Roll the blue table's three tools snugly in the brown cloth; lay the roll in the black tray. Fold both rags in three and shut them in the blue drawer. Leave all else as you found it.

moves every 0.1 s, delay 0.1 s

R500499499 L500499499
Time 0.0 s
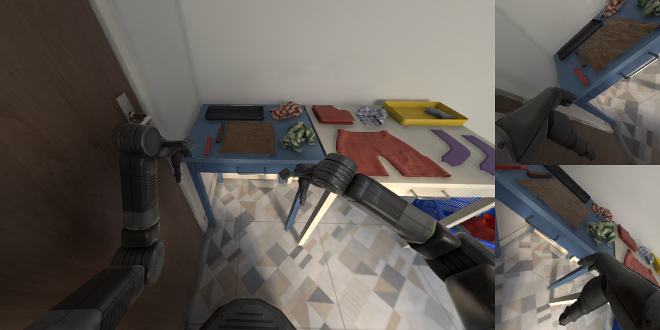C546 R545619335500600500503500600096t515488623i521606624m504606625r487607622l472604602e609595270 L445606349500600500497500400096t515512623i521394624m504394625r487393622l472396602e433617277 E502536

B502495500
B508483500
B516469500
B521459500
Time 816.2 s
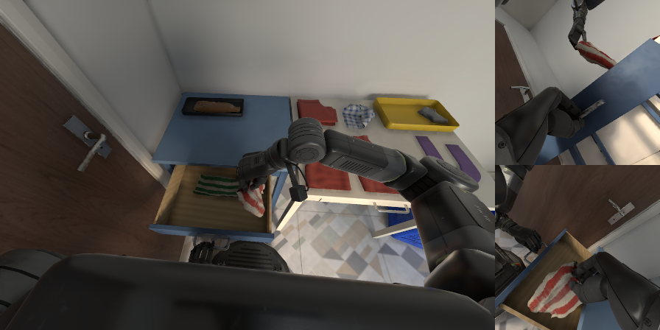C557 R503613304500600505400500504000t521544622i524559627m503555625r487549622l473551610e602583290 L466673271506545589494589455000t515459624i520450626m504455623r487451623l472447609e412616202 E505555

R498516495 Lm501508494r501502499l500505499
R498513496
R500507498
Lm500506496l501506498
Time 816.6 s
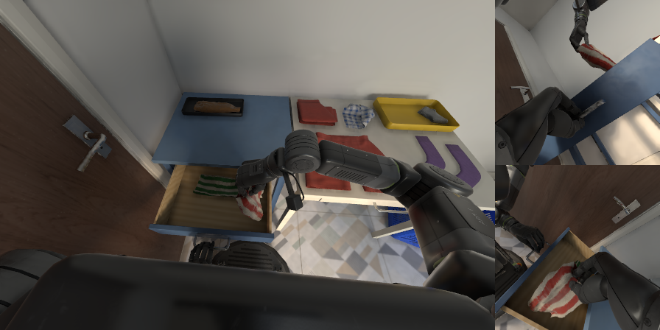C557 R503619302500600505400500504000t521544622i524559627m503555625r487549622l473551610e601587288 L466673271506545589494589455000t515459624i520450626m505455623r487451622l471447609e412616202 E505555

hold
hold
Lt503468484m501508495
hold
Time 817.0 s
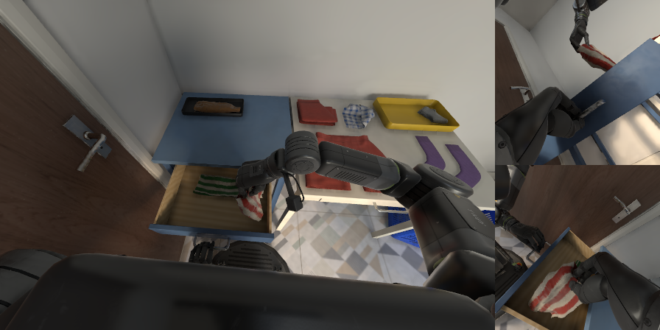C557 R503619302500600505400500504000t521544622i524559627m503555625r487549622l473551610e602587288 L466673271506545589494589455000t515459624i520450626m504455623r487451622l471447609e412616202 E505555

R499499501
hold
Lm501507496
hold
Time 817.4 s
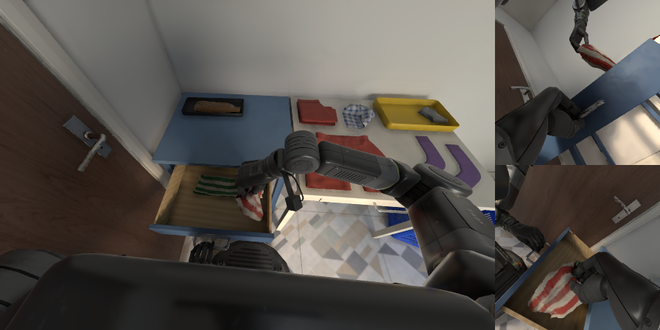C557 R503619302500600505400500504000t521544622i524559627m503555625r487549622l473551610e601587288 L466673271506545589494589455000t515459624i520450626m504455623r487451622l471447609e412616202 E505555

Lm502509494l502506498
Lm502510493
hold
Lm501508494
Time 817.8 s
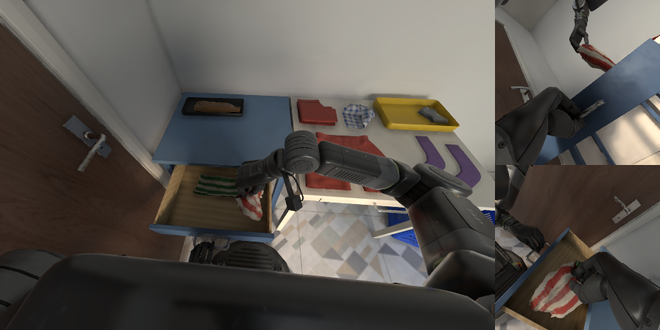C557 R503619302500600505400500504000t521544622i524559627m503555625r487549622l473551610e601587288 L466673271506545589494589455000t515459624i520450625m504455623r487451622l471447609e412616202 E505555

Lm500506496
hold
Lt506468484m499504497r500503499l506508497
R501502500
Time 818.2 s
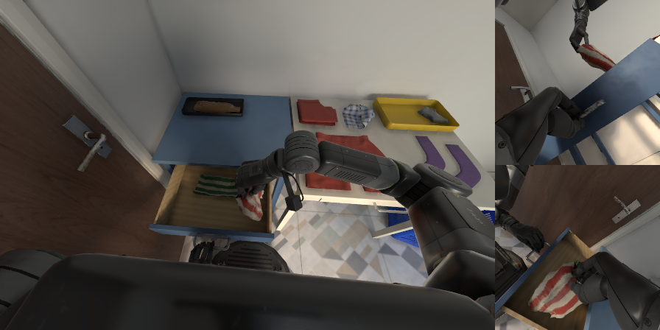C557 R503619302500600505400500504000t521544622i524559627m503555625r487549622l473551610e601587288 L466673271506545589494589455000t516459624i520450626m506455623r487452622l472447609e412616202 E505555

R500507498
R500512496 Lt504468484m501507495r500501499l501506497
R499514495
R500514496 Lt504468484m502508495l501505498
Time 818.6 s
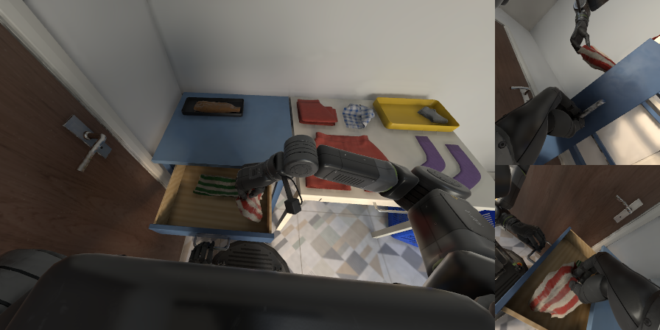C557 R502622301500600505400500504000t521544622i524559627m503555625r487549622l473551610e602589287 L466673271506545589494589455000t515459624i520450626m503455622r486452622l472447609e412616202 E505555

R500513496
R497512497
R492511498
R487509501
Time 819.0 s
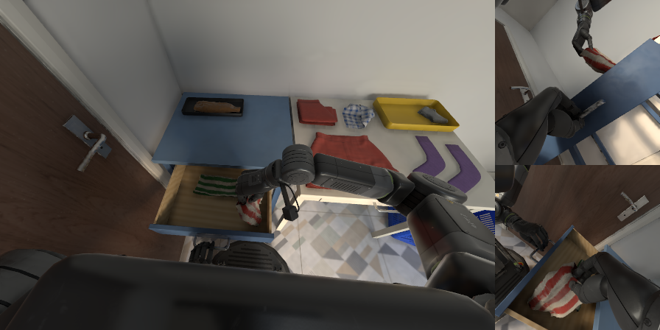C557 R502628299500600505400500504000t521544622i524559627m503555625r487549622l473551610e602591285 L466673271506545589494589455000t515459624i520450626m503455623r486451622l472447609e411616202 E505555

R485508501
R485508502e486504507
R485508501
R485508502 Li499520490m502508494r501501500l501506498
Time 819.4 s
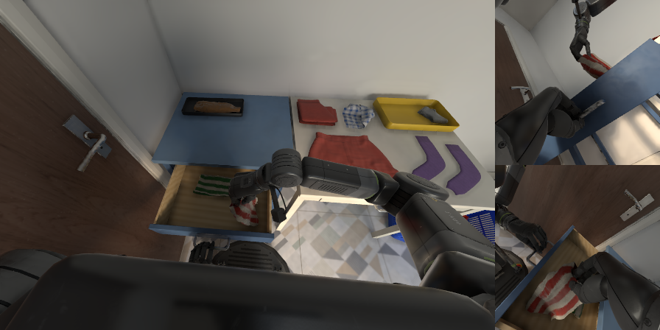C557 R496631299500600505400500504000t521544622i524559627m503555625r487549622l473551610e597594287 L466673271506545589494589455000t515459624i520450626m503455623r486451622l472447609e412616202 E505555

R483510501
R482511502
R481511502 Lm501507496r500502499l501506498
R482511503
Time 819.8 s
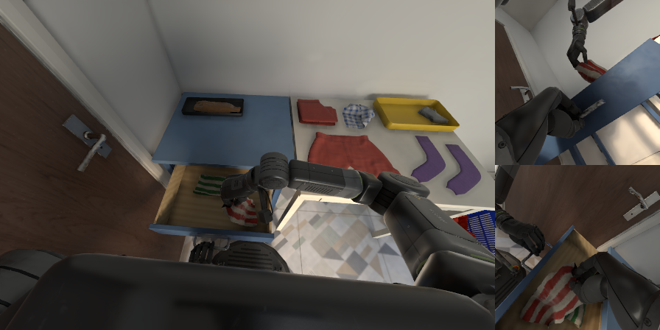C557 R489635300500600505400500504000t521544622i524559627m503555625r487549622l473551610e591597289 L466673271506545589494589455000t515459624i520450625m504455622r487451623l471447609e412616202 E505555

R482511502
R482512502
R483512502
R484513502
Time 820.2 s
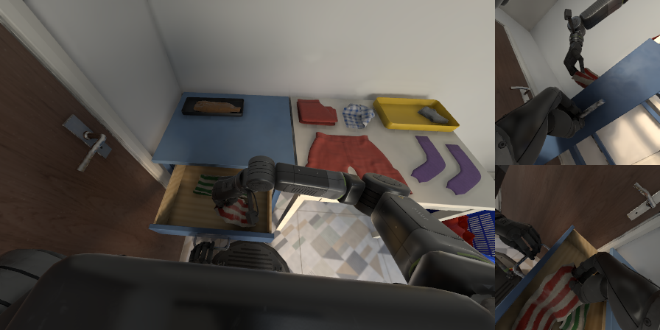C557 R482640301500600505400500504000t521544622i524559627m503555625r487549622l473551610e584600290 L466673271506545589494589455000t515459624i520450625m504455623r486452622l471447609e412616202 E505555

R485512502
R485513502
R485512502
R484513502
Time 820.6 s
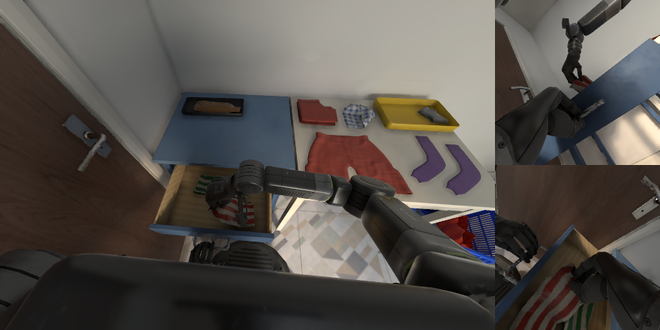C557 R476645301500600505400500504000t521544622i524559627m503555625r487549622l473551610e578602290 L466673271506545589494589455000t515459624i520450625m504455623r486452622l471447609e412616202 E505555

R484512502
R485513502
R486513502
R487514502 Lt503468484i499519491m501507495r501500500l502507498
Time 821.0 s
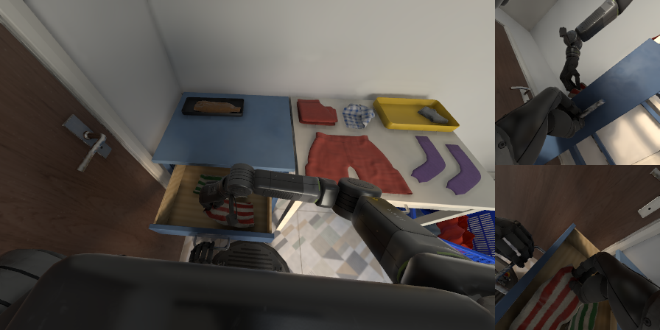C557 R470650302500600505400500504000t521544622i524559627m503555625r487549622l473551610e571605290 L467673271506545589494589455000t515459624i520450625m504455623r486452622l471447609e412616202 E505555

R486514501
R487514502
R486514502 Lm500505496r500502499l502508497
R486514502
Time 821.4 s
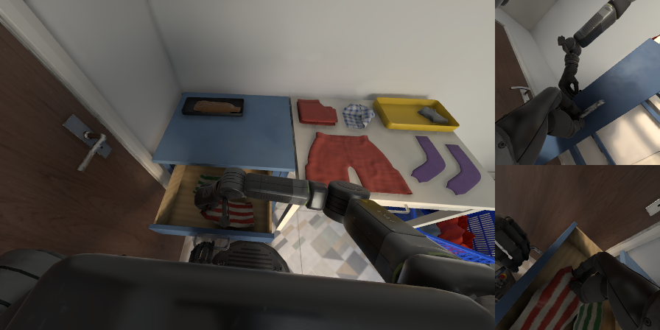C557 R464656302500600505400500504000t521544622i524559627m503555625r487549622l473551610e566607289 L467673271506545589494589455000t515459624i520450625m505455623r487451623l471447610e412616202 E505555

R486514501
R488513502
R489512502
R489512501
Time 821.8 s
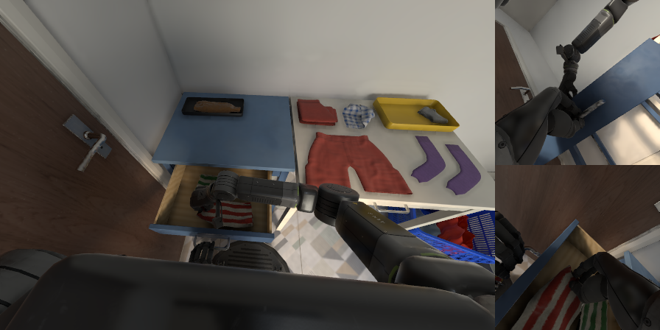C557 R459662303500600505400500504000t521544622i524559627m503555625r487549622l473551610e560609288 L467673271506545589494589455000t515459624i520450625m505454622r487452622l471447610e412616202 E505555

R489511501
R490511501
R490510502
R490510501
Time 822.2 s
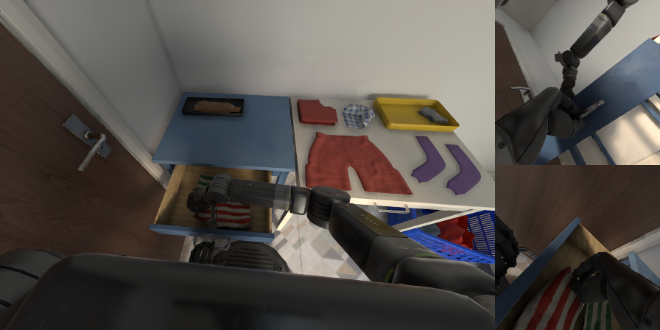C557 R454667303500600505400500504000t521544622i524559627m503555625r487549622l473551610e555610287 L467673271506545589494589455000t515459624i520450625m505454622r487452622l471447610e412616202 E505555

R491509501
R493508501
R493507501
R495506501
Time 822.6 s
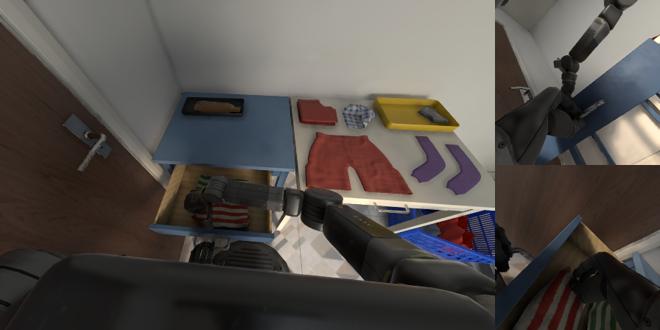C557 R451670304500600505400500504000t521544622i524559627m503555625r487549622l473551610e550611286 L467673271506545589494589455000t515459624i520450625m505454622r487452622l471447610e412616202 E505555

Lm500506496r500501500l503508497
hold
Lt502468484m502508495
Lm502510494
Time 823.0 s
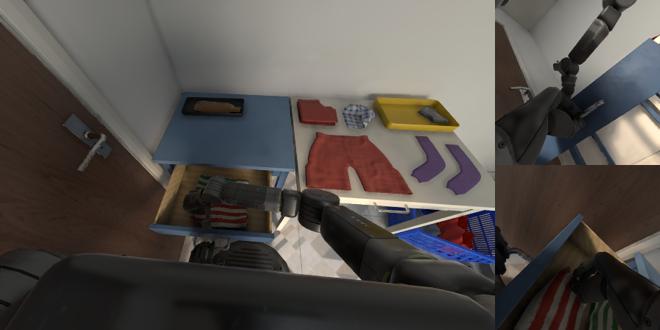C557 R449672304500600505400500504000t521544622i524559627m503555625r487549622l473551610e548611285 L467673271506545589494589455000t514459624i520450625m503455622r486451623l471448610e412616202 E505555

hold
Lm502508495
R500499500t498524487i496479491m501492496r500501500l499502500 Lm500505497
R498499500t496507496i497493496m501503498r500511501l498509501
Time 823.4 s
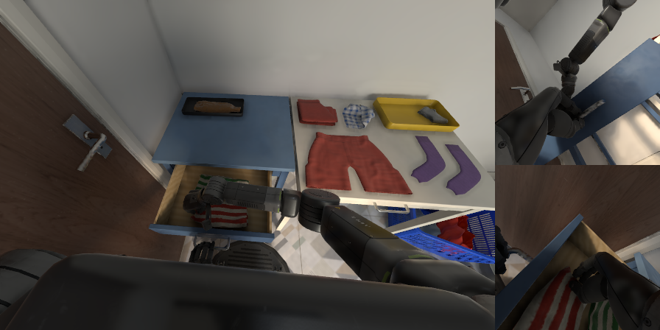C557 R450672304500600505400500504000t521544622i523559627m503555625r487549622l473551610e548611285 L467673271506545589494589455000t515459624i520450625m504455623r486451623l471448610e412616202 E505555

R497499500t494482502i498511499m501512499r499521501l498519501 Lm502508495
R497499501t495472503i500515499m500517500r500524500l499523500 Lm502509494
R497499501t496470503i500519500m500516501r501514499l502517499
R496499501t499485501i500510500m500512501r501509499l502510499
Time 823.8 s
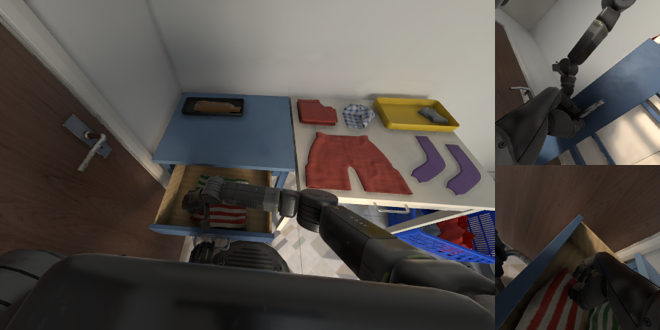C557 R448672304500600505400500504030t516525624i521571626m504569625r487572623l470573610e547611285 L467673271506545589494589455000t515459624i520450625m504455623r486451623l471448610e412616202 E505555

R496499500t500496500m500506500 Lm501506496
R497499500500501500500m500502500
R497500501 Lt505468484i499519491m500504497r501502498l509509496
R497500501
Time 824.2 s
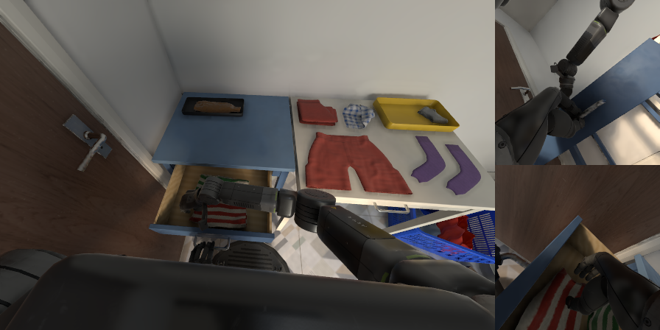C557 R447671304500600505400500505047t515516624i521578625m504577625r487578622l472579610e546611285 L467673271506545589494589455000t515460624i520450625m506454623r487452623l472448610e412616202 E505555

R497499501 Lr501502499l506509496
R499498500 Li499519491m499505497l503506496
Ll503505496
R501498500 Lt503468484l501504497
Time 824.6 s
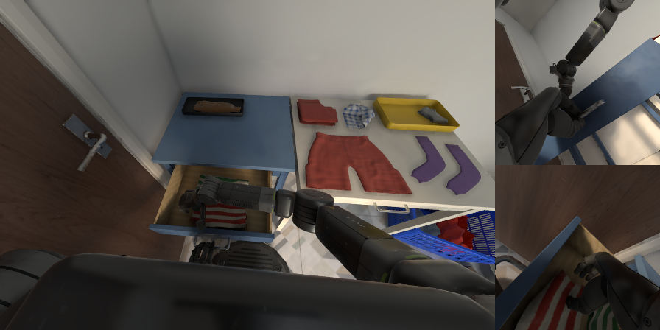C557 R446671304500600505400500505046t515516624i521578625m504577625r487578622l472579610e544611285 L467673271506545589494589455000t516459624i520450626m505454623r487451623l475447609e412616202 E505555

R501494501 Lm500506496l500503498
R502486501
R502479501
R503476500e505492510 Lm501508495l501504498
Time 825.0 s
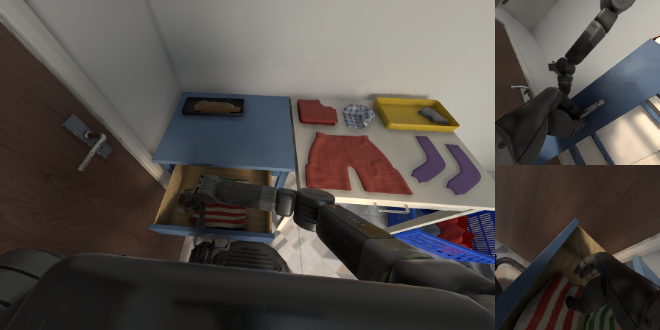C557 R446668304500600505400500505046t515516624i521578625m504577625r487578622l472579610e545610285 L467673271507545589495589455000t515459624i521450626m504454623r487451623l473446608e412616202 E505555

R502476500
R502476500 Lm501507496
R508475501t500495500i500504500m500505500r500505500l500506499 Lt505468484m499504498r501503499l503504498
R520475503t500493500i500506500m500507500r500507500l501506500 Lt503469485m500506497r500502499l501504499
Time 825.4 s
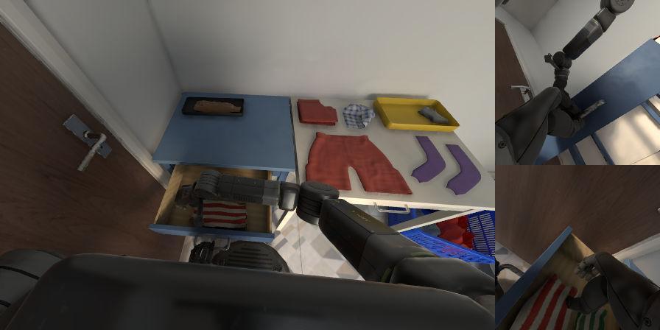C557 R446659304500600505400500505047t515516625i521578626m504578625r487578622l472580610e547607289 L467673271507545589495589455000t515459624i521450626m504455623r487451623l473446608e412616202 E505555

R532475505 Lm502508495l500503499
R536476506i500503500l500502500
R536476506
R536476506 Lm502509494l500504499
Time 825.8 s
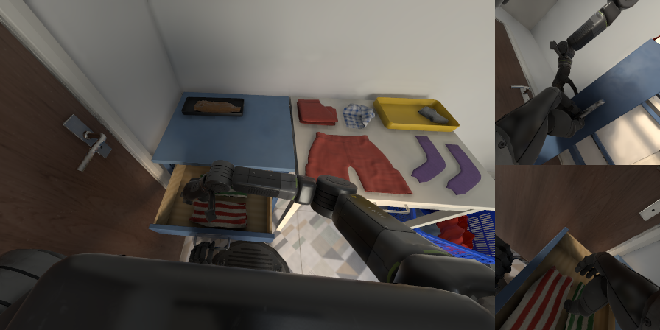C557 R458649305500600505400500505059t515509625i521584626m504584625r487585622l473586609e557605292 L467673271507545589495589455000t515459624i521450626m503455623r487451622l473446608e412616202 E505555

R537475506l500501500
R536476506
R536476506 Lm500506496
R536476506500500499500
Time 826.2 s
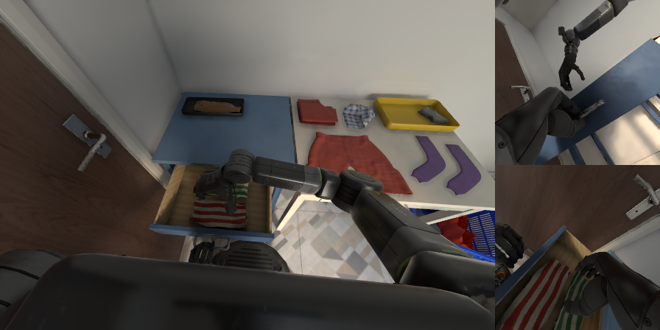C557 R472640308500600506400500505060t515509624i521584626m504584625r487585622l472587609e571601293 L467673271507545589495589455000t515459624i521450626m505455623r487451622l472446608e412616202 E505555

R536476506 Lm501508495l500505499
R536476505 Lm502509493
R536476506
R536475506 Lt503469484m500507495l500505499
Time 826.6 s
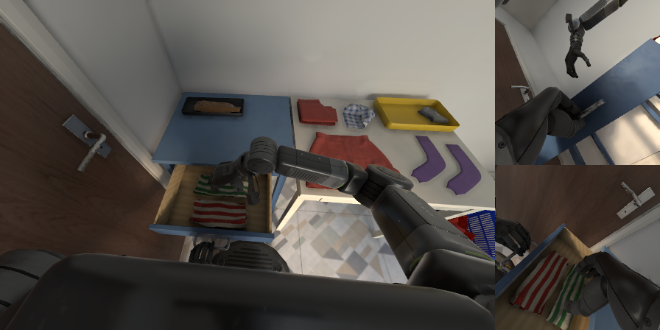C557 R486630309501600506400500505060t515509624i521584626m504584625r487585622l472587609e583596293 L466673271507545589495589455000t515459624i521450626m505455622r487451622l472446609e412616202 E505555

R536476506 Lm500506496
R536476506 Lm499505497l500506498
R529480505e526483495 Lt504468484m498504498r501503498l504507497
R517488503
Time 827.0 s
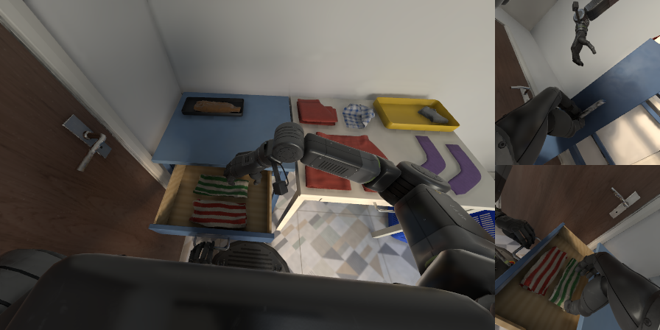C557 R500621312500600506400500505060t515509624i521584626m504584625r487585622l472587609e595590291 L466673271507545589494589455000t515459624i521450626m505455623r487452622l472447609e411615202 E505555

Lt504469484m501507495r501502499l500506498
hold
hold
L500499503
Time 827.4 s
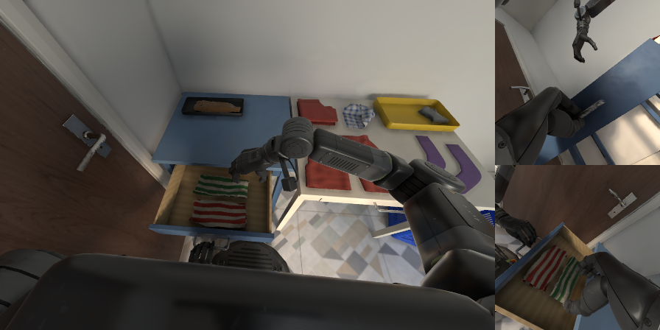C557 R502619312501600505400500505060t515509624i521584626m504584625r487585622l472587609e599586290 L466672271507545589494589455000t515459624i521450625m504455622r487452622l471447609e411615202 E505555

L501499508
L501499512
L501499517m500503499r501505498l503506498
L502498524
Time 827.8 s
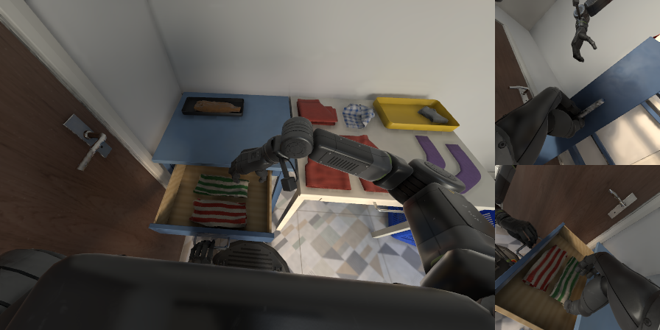C557 R502619312501600506400501505060t515509624i521584626m504584625r487585622l472587609e599586291 L467673273507546589494589455000t515458624i521451625m504456621r488454621l471449608e411616203 E505555

L502496530t505466482i498519491l501501501
L503495533
L503495535
L503495536t506465481l500501500
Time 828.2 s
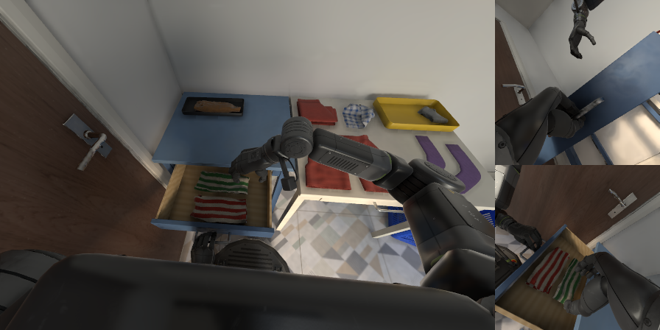C557 R502619312501600506400501505060t515509624i521584626m504584625r487585622l472587609e599586291 L467673282507545589495589455000t514458624i521453625m504456622r488457620l473451609e412618207 E505555

L503495536m501504498
L503495536
L503495535
L503494536l500501500e504506512
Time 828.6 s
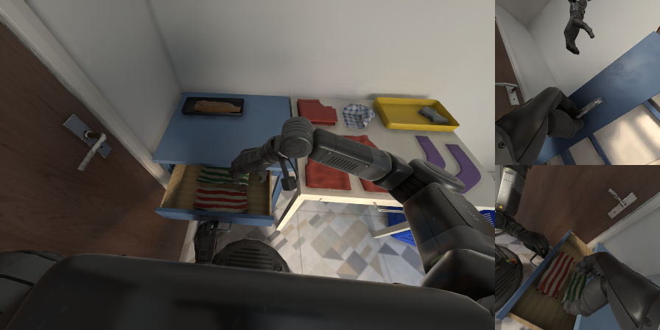C557 R502619312501600506400501505060t515509624i521584626m504584625r487585622l472587609e599586291 L468674293507545589495589455000t514458624i521453625m504456622r488457620l473452609e413621212 E505555

L503495536
L503494536
L503494535
L503494536
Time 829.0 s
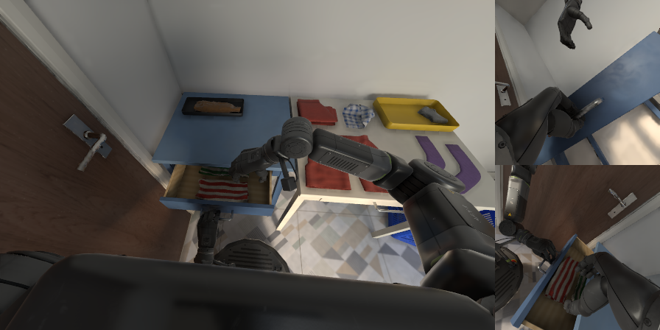C557 R502619312501600506400501505060t515509624i521584626m504584625r487585622l472587609e599586291 L469674303507545589495589455000t514458624i521453625m504456622r488457620l473453609e414623217 E505555

L503495536
L503495536
L503494535
L503494535
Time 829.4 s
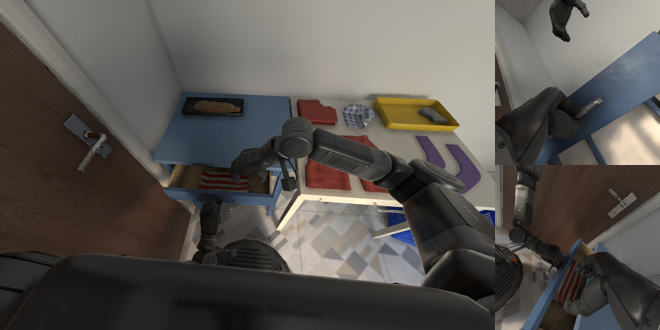C557 R502619312501600506400501505060t515509624i521584626m504584625r487585622l472587609e599587291 L470674314507545589495589455000t514458624i521453625m504456622r488457620l473453609e416626223 E505555

L503494536
L503494536
L503494535
L503494535e509505518
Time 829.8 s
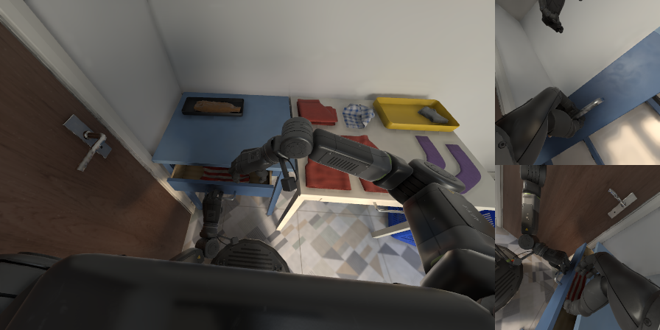C557 R502619312501600506400501505060t515509624i521584626m504584625r487585622l472587609e599586291 L471674325507545589495589455000t514458624i521453625m504456622r488457620l473453609e418628230 E505555

L503494534e509505517
L502494530
L502494523
L501494519
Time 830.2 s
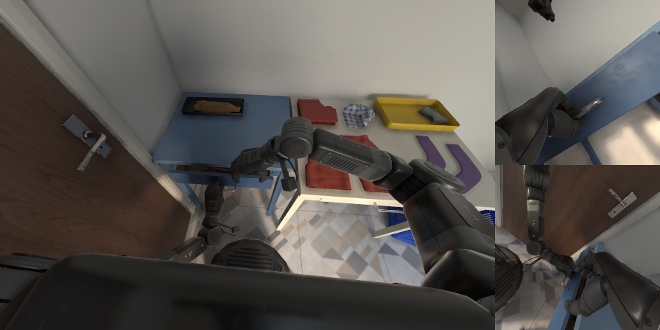C557 R502619312501600505400501505060t515509624i521584626m504584625r487585622l472587609e599586291 L471673335507545589495589455000t514458624i521453625m504456622r488457620l473453609e421629235 E505555

L501494518
L501494519
L501494518
L501494515
